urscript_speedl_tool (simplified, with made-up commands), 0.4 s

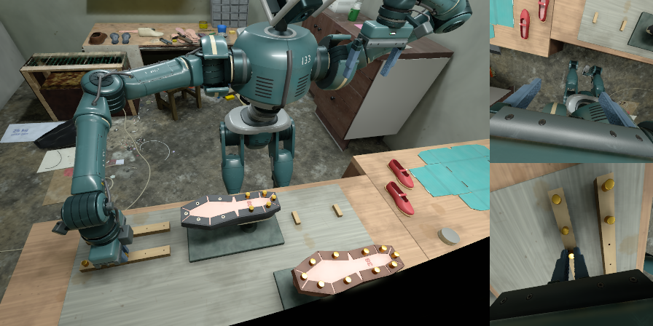R -264 603 227, 0 100 -1, -21 1 98, 10. L 357 280 623, 0 100 0, -98 0 -22, 110. Base. Camera 1541, 5 73 68, 100 -7 0

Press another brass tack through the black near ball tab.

right: speedl(in_tool([-0.047, 0.011, -0.133, 0.00, 0.00, 0.00]), a=5)
right: rq_move(255)
left: speedl(in_tool([0.000, 0.000, 0.000, 0.00, 0.00, 0.00]), a=5)
left: rq_move(0)
set_base([0.000, 0.000, 0.000])
